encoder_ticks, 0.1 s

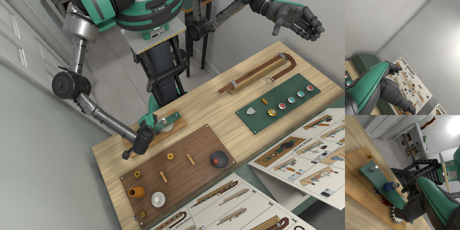R joints 48 48 -60 80 100 -107 -161, 374 -237 55, -1 42 -91, -100 -4 0, 29, tips 15 16 124, 15 78 126, 6 43 74, -10 40 65, -21 39 59. L joints 3 -1 16 140 19 -55 74, 486 260 391, 80 -60 -5, -60 -80 -2, 96, tips 15 12 123, 21 -106 124, 4 -106 125, -13 -107 122, -28 -104 102. Torso joints 398. Base. Camera 684 -247 770, -40 14 -91, 51 86 -9
2594,2597,1363,2960,3181,830,212,29,15,16,124,15,78,126,6,43,74,-10,40,65,-21,39,59,2078,2035,2232,3643,2268,1421,2888,96,15,12,123,21,-106,124,4,-106,125,-13,-107,122,-28,-104,102,398,0,0,2048

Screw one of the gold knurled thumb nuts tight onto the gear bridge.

2600,2605,1371,2976,3191,818,225,29,16,16,124,15,77,125,6,43,73,-10,40,65,-21,39,60,2078,2035,2232,3643,2268,1421,2888,96,15,12,123,21,-106,124,4,-106,125,-13,-107,122,-28,-104,102,398,0,0,2048
